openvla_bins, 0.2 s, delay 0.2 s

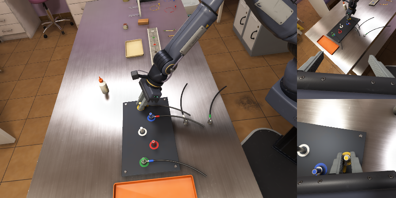R -35 25 792, -42 69 59, -33 -72 62, 18. L 391 86 322, -63 11 77, 71 -32 62, 110. Camera 654, -11 -62 -78

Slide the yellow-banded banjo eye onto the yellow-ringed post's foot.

127 127 126 128 127 129 0 128 128 128 128 128 128 255
